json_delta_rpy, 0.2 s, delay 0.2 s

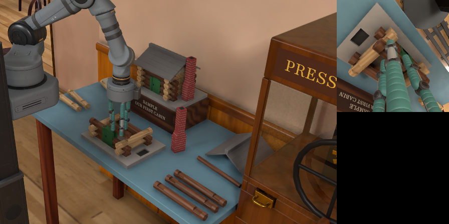R 326 -188 122, -1 1 -100, -100 1 1, 39. Base. Camera -585 -1221 997, 65 57 -50, 69 -73 7

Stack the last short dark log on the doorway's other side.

{"arm": {"grip": 0.23}}
